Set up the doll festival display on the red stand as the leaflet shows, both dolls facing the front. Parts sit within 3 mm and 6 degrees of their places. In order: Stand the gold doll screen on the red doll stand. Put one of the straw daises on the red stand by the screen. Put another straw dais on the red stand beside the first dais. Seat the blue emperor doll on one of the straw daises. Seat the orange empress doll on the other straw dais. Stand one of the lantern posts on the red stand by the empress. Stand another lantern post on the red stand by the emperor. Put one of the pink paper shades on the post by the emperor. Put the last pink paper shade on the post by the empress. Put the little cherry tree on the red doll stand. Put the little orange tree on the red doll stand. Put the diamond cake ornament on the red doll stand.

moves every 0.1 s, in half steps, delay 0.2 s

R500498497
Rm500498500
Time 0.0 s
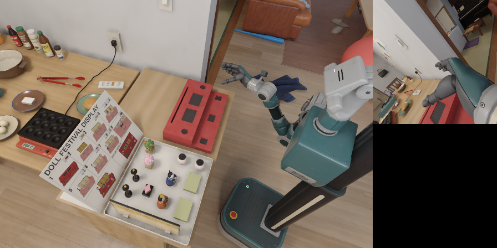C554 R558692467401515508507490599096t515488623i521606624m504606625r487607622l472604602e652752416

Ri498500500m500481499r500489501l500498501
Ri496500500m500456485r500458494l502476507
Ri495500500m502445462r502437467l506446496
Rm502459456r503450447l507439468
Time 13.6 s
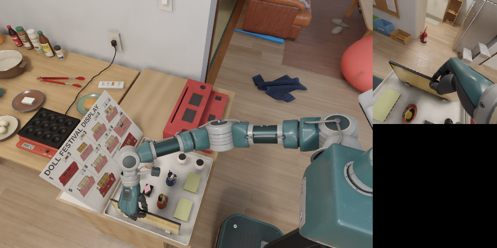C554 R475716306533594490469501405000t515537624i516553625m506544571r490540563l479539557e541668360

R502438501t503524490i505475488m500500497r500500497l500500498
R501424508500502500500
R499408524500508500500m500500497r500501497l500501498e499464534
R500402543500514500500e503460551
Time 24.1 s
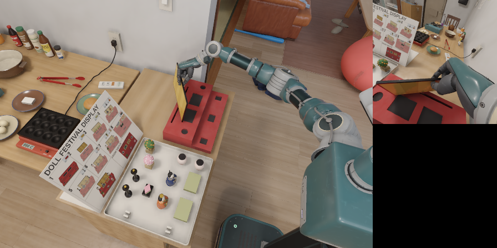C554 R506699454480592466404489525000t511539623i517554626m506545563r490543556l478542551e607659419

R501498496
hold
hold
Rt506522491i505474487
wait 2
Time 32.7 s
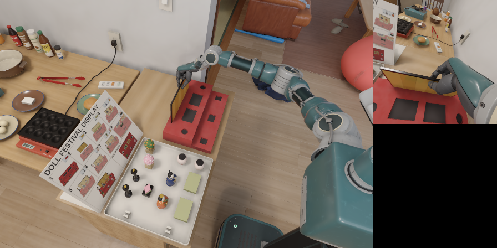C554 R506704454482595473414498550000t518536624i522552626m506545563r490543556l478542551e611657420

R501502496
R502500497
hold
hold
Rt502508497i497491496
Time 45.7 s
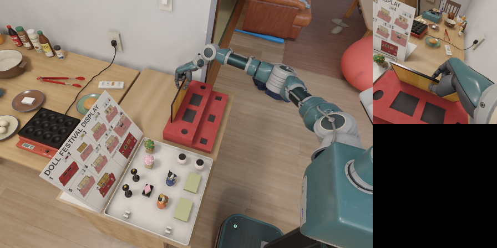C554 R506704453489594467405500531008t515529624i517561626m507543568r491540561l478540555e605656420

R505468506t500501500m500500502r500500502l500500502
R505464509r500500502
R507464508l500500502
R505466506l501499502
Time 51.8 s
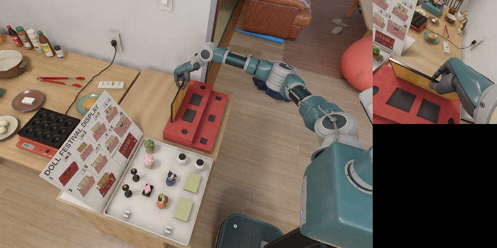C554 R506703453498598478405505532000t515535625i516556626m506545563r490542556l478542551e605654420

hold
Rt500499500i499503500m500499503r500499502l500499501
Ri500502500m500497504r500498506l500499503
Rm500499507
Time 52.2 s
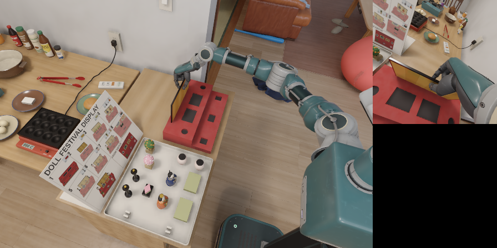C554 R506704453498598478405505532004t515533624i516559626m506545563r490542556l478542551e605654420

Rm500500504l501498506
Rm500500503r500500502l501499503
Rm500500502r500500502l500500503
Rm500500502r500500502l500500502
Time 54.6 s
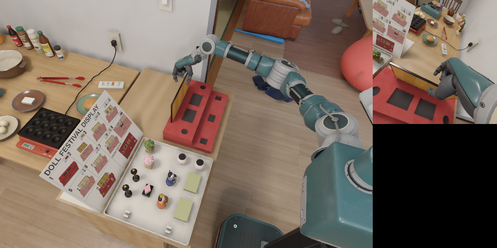C554 R507694454498598478405505532024t515520624i515574626m506544574r490540566l479539559e605651421

hold
hold
hold
hold
hold
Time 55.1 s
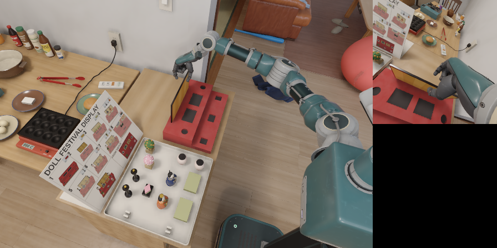C554 R507692455498598478405505532024t515520624i515574626m506544574r490540566l479539559e604650421

R511494483t500495500i500505500
R520492468t500490500i500510500
R531492448499500502500t500487500i500513500
R537500430495500503500
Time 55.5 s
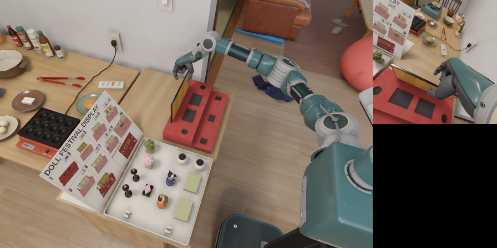C554 R508691453498598478405505532028t515517624i515577626m506544574r490540566l479539559e605650421

R536510411492500504500
R533518396492500504500
R525524387492500504500
R519530385489500504500
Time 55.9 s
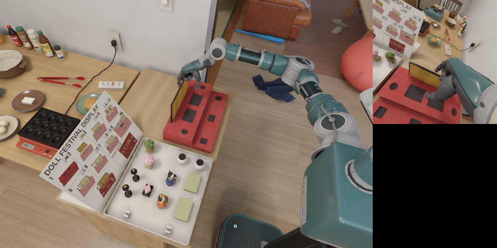C554 R514692439496597475405504532044t515506624i515588626m506544574r490540566l479539559e618647422

R512536387489498504500
R508540389489498504500
R505540390489500504500
R505540387488500506500e498506499
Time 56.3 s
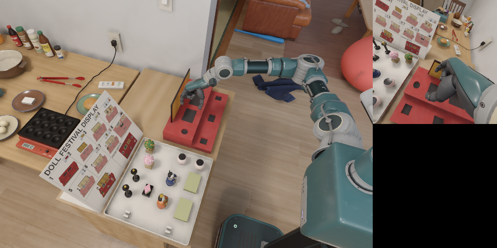C554 R518699416493595469405503531045t515506624i515588626m506544574r490540566l479539559e627645422

R500538386488500506500
R499538388491500505500
R499540388489500504500
R500538386489500504500
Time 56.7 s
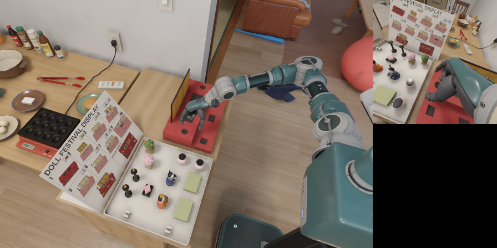C554 R518707394490592462405502531045t515506624i515588626m506544574r490540566l479539559e627646422

R500538386489500504500
R499538388491500505500
R499538388491500505500
R498538389492500504500
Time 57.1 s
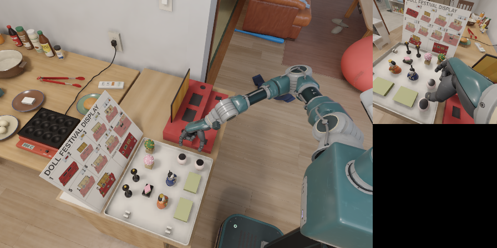C554 R517714371487589455405502531045t515506624i515588626m506544574r490540566l479539559e622656420

R498542389492500504500
R497544391495500503500
R495548392495500503500
R493550398495500503500e473580443
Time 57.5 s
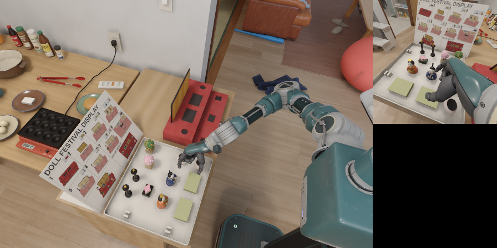C554 R517722349484585450405501531045t515506624i515588626m506544574r490540566l479539559e616672414

R495552412e479568446
R495550428497502500500e485554451
R495542448
R496534464499500502500
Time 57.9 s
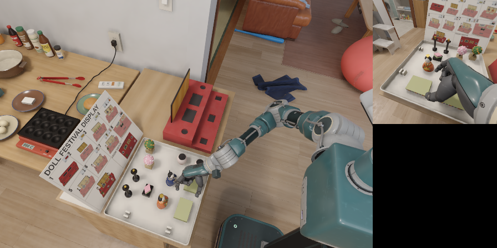C554 R515732330483584448405500531045t515506624i515588626m506544574r490540566l479539559e611688403

R496518482
R501506493
hold
hold
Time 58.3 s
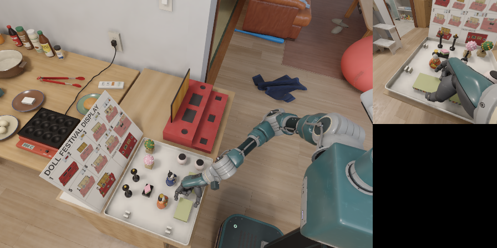C554 R514738324482583447405500531045t515506624i515588626m506544574r490540566l479539559e610695396

hold
hold
R500502500
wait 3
R499508492i500499500
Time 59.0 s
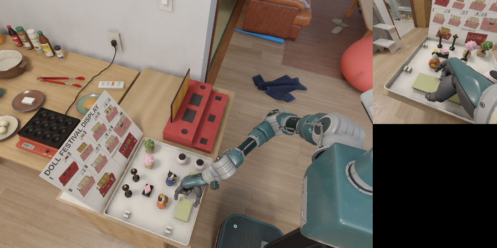C554 R514738324482583447405500531045t515506624i515588626m506544574r490540566l479539559e610695396

R498520486
R497530478
R496530476t500501500
R496526479
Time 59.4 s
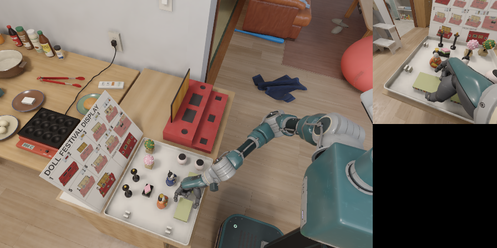C554 R514741323482583447405500531045t515506624i515587626m506544574r490540566l479539559e609696395

R497520485
R499512492
hold
hold
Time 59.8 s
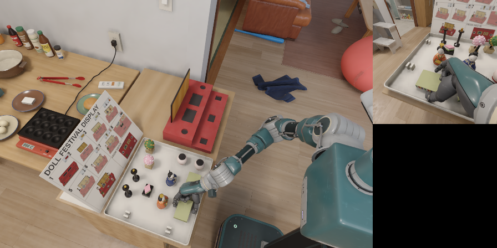C554 R513746319482583447405500531044t515506624i515587626m506544574r490540566l479539559e609699391

hold
Rt500505500i500497500
hold
R500498497t500505500i500497500
Rt500504500i500497500
Ri500496500
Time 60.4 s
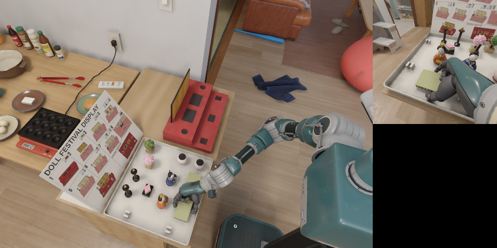C554 R513746319482583447405500531039t515510624i515585626m506544574r490540566l479539559e609699390

Rt500503500
hold
Rt501507500i501493500m500500498r500501498l500500498
Rt501512499i501488499m500500497r500500497
Rt501512499m500500497l501500497
R501492498t501514498i501487498m500500497r500500497
R503476500m500500497r500500497l501501498
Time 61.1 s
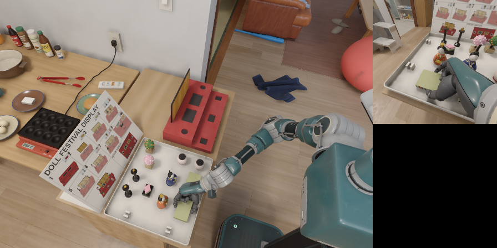C554 R512746319482583447405500531034t515513624i515582626m506544572r490540564l479539558e609699390

R507458508m500500497r500500497l500500498
R513446523m500500497r500500497l500500498
R519444548e515454555
R523450574i501486499m500500497r500501497l500501498e526436571
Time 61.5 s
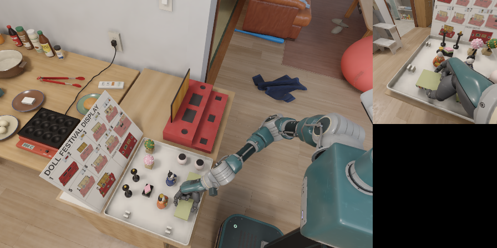C554 R513740320482583447405499531034t515514624i515582625m506544568r490540561l479540555e609698392

R523456594e535422575
R516460604m500500497r500501498l500501498e537414572
R509462606
R505466608
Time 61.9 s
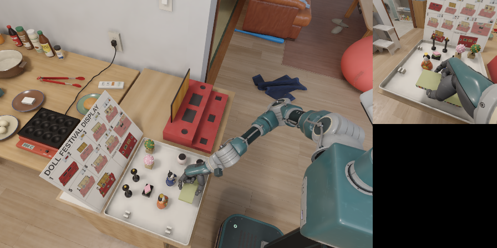C554 R517731336482583447405500531034t515514624i515582625m506544565r490541558l478541553e614687404

R502470608m500501499r500501499l500501499
R501472610
R499478608
R498482610r499501499
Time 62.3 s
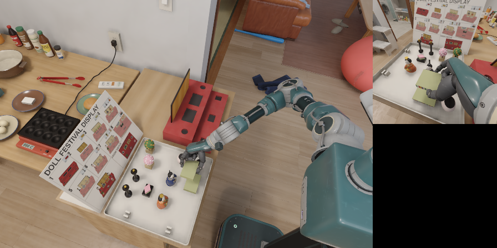C554 R518725358482583447405500531034t515514624i515582625m506544563r490541557l478542551e620669415

R498488610
R498490613
R498496613
R497500612
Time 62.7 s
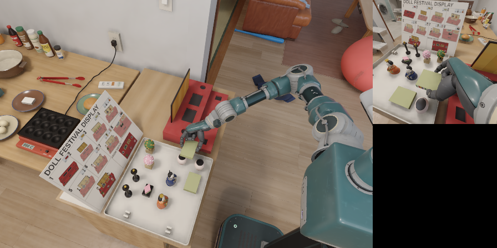C554 R518722381482583447405500531034t515514624i515582625m506545563r490542556l478542551e624655420

R498504610
R499506608
R502504608
R503504606
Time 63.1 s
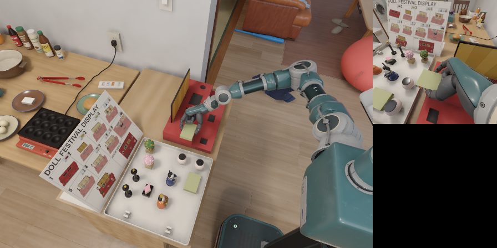C554 R517722405482583447405500531034t515514624i515582625m506545563r489542556l478542551e625651421

R506504599
R508510585
R508514565e475518496
R506524538
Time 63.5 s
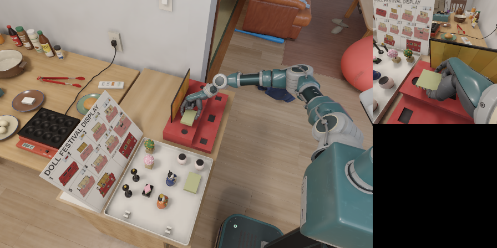C554 R518724426482583447405500531034t515514624i515582625m506545563r489542556l478542551e623655420

R505522516
R503516502501500498500
hold
hold
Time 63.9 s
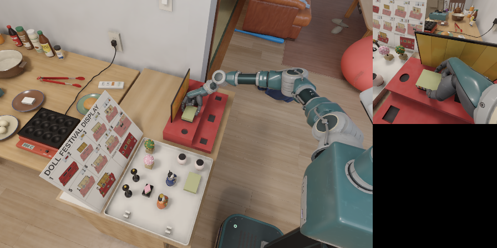C554 R519728433483583447405500531034t515514624i515582625m506545563r489542556l478542551e620659419

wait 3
R501496496
hold
Rt500513499r500501500
hold
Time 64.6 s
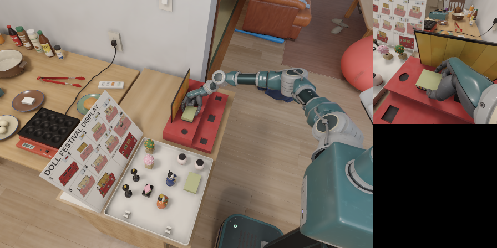C554 R519728433483583447405500531034t515514624i515582625m506545563r489542556l478542551e619659419

hold
R501500498
R501504498499498502500
R501506498
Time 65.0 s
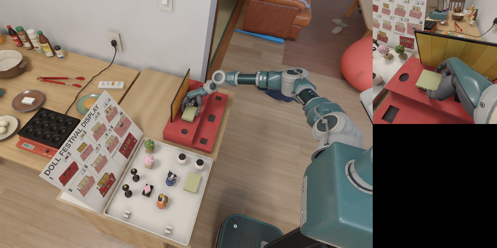C554 R519728433483583447405500531034t514513624i515581625m506545563r490543556l478542551e619659419

R501508498
R501506498
R501506498
R501506498
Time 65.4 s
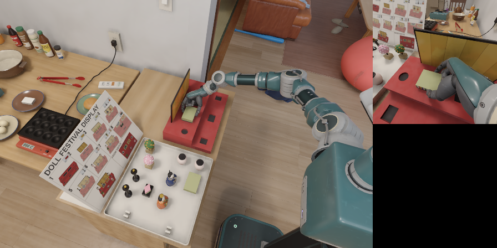C554 R519730434483583446405500530034t514513624i515581625m506545563r490543556l478542551e619660419

R502506497
R502504497
hold
hold
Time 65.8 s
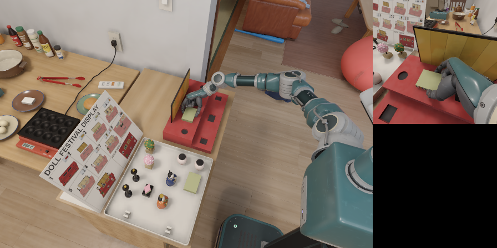C554 R519731434483583446405500530034t515513624i515581625m506545563r490543556l478542551e618661419

R501502496t499510499i501490499
R501502496499500502500t500503500i501497500
R501502496500500500500t500499500i500501500
Ri500501500
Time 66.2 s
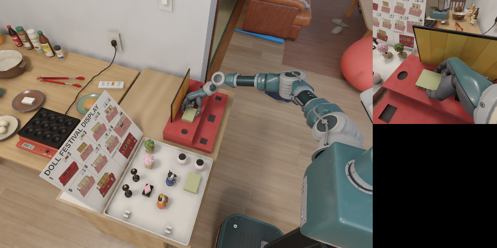C554 R519731434483583446405500530035t515514625i515582625m506545563r490543556l478542551e618661419

Rt500498500i500501500
R502498497t500497500i500502500
R505486504t500492500i500505500m500500502r500499501l500499501
R507468511t499488500i500507500m500499506r500500503l500500503
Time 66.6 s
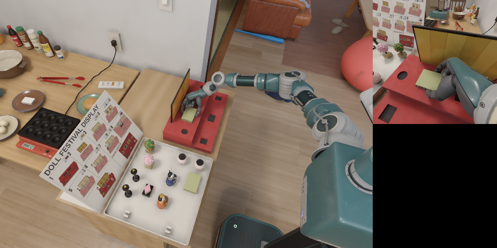C554 R519731434483583446405500530036t516513624i515584625m506545563r490543556l478542551e618661419

R511446509t499492500i500505500r500498506l500499504
R515436494503500500500t500497500i500502500m500500506r500499503l501497504
R516442457506500499500m500500506r500497504l501498505
R511458417507500498500r500498504
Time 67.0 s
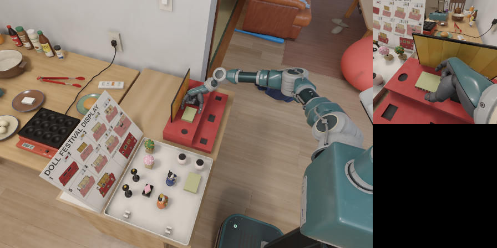C554 R520725436483583446405500530050t515502625i515591625m506544568r490542560l478541554e620658420

R505478390508500496500
R497494384510500497500m500500501l501500502
R494508381510500497500r500501501
R494514384511500496500r500501501
